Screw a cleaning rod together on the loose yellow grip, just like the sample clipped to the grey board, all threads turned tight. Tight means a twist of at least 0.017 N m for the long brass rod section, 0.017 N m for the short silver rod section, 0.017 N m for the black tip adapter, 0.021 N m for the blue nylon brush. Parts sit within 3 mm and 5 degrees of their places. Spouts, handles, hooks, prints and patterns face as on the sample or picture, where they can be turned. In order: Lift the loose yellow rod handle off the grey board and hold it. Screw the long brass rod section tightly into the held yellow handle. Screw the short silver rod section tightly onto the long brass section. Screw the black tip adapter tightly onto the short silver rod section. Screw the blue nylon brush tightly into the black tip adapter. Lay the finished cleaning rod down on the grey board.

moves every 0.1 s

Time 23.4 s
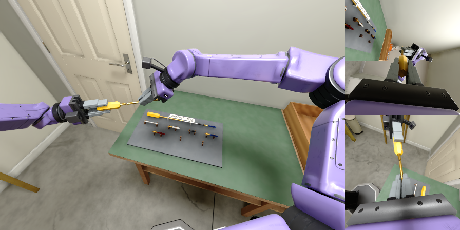C547 R471585346427569502479475594006e585537306 L443584340598500522499400505022e401530265 E488547

R497500499
hold
R499500500500500501500
hold
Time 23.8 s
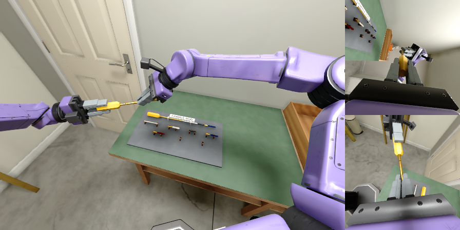C547 R470585346427568502479474594006e584537306 L443584340598500522499400505022e401530265 E488547

hold
hold
R500499499495500499500 L501500500524500504500e505499503
R500499499491500498500 L501500500549500510500
R499500499487500498500 L501500500568500514500e508498505
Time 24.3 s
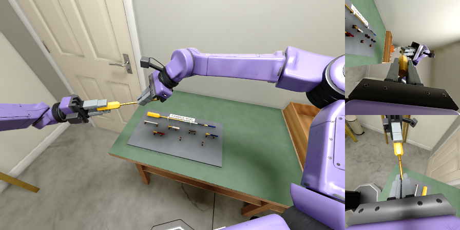C547 R470585346428570500479479595006e583537307 L443584340598500522504402483022e402530265 E488547

R499500500485500498500 L501500500573500516500
R499500500485500498500 L501500500574500517500e508497504
R499499500485500497500 L501500500575500517500e508498504
R499499499485500497500 L501500500575500517500
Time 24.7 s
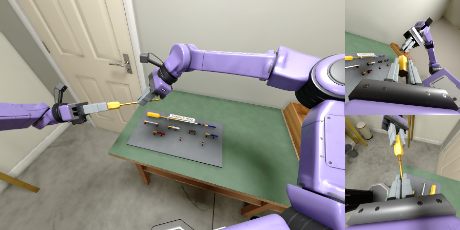C547 R470585346431571487478496598006e580539309 L443584340598500522519451415022e404529266 E488547

R499499499485500497500 L501500500575500517500e510498505
R499499499485500498500 L500501500574500517500
R499499499485500498500 L501501501574500517500e513497506
R500499499485500497500 L501501501574500517500
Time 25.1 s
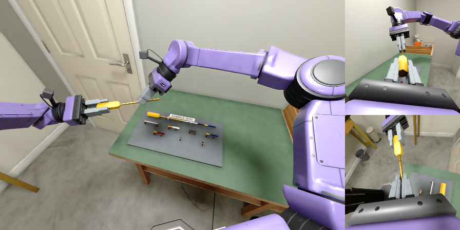C547 R470585346433570475479514597006e575541311 L443584340598499521520538410022e407529268 E488547

R500499498485500497500 L501501501575499517500e514497507
R499499498485500497500 L500501500575499517500
R499499498485500498500 L500500501575499517500e516496506
R499499498484500498500 L500500501575498517500
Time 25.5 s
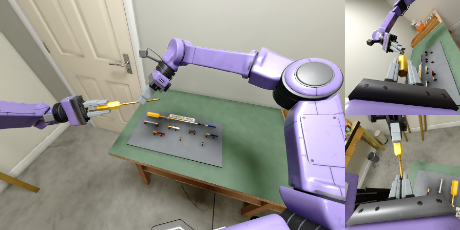C547 R470585346436568464480531593006e571543313 L443584340598499520507596472022e410529270 E488547

R500499498484500497500 L501500501575498517500e517497506
R500500498484500497500 L501500501575498516500
R499500498485500497500e486514507 L500500501575498516500e518498507
R499500499485500497500 L500500502575498516500
